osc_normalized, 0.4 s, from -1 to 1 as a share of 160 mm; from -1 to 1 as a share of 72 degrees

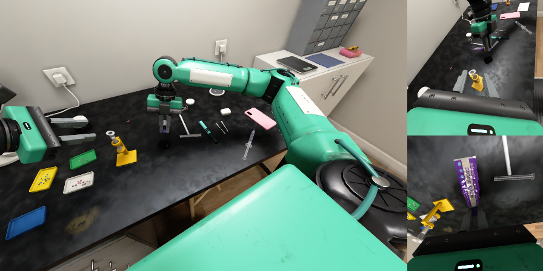R 535 -117 98, -16 28 -95, -40 -90 -20, 12. L 513 85 218, 38 -70 -61, -91 -17 -36, 38. Base. Camera 122 -40 502, 57 -34 -75, -51 -86 0

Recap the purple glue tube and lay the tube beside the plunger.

[0.041, -0.098, -0.110, -0.013, -0.125, 0.449, 0.96, 0.054, 0.016, -0.190, -0.097, 0.103, 0.125, 0.32, 0.000, 0.000, 0.000]
